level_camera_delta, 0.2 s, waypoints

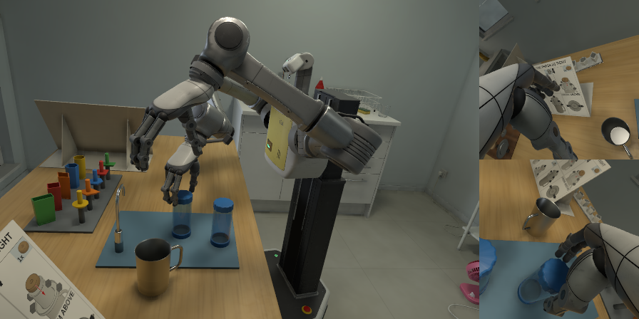R -115 458 797, 0 100 0, -53 0 -85, 70, tips 12 8 134, 25 94 136, 7 95 136, -11 43 71. L -111 235 559, 0 100 0, 75 0 66, 104, tips 9 10 133, 25 -112 135, 6 -113 135, -11 -113 131. Base. Camera 601, 4 39 92, 99 -10 0

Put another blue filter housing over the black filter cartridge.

R500500500500500500492t501504500i500496500m500495500r500501500 L500500500 B500500500
